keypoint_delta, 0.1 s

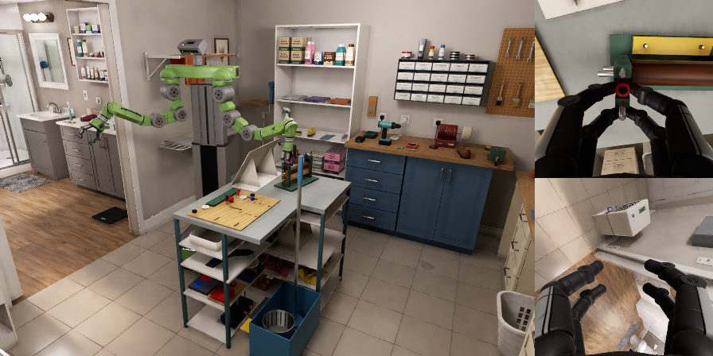R -1138 564 2164, -56 71 -44, -55 -71 -44, 53, tips 19 -34 146, 18 35 146, -18 35 146, -18 -34 146. L 146 720 2176, 0 100 1, 66 -1 75, 13, tips 18 13 146, 18 -16 146, -18 -5 146, -18 6 146. Base. Camera 896, 0 35 94, 100 -1 0

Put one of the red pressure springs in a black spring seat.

R500500500502503502497497498t500500500i500500500m500500500r500500500 L500500500492499491508499509t500494498i500509497m500510496r500490496 B500500500
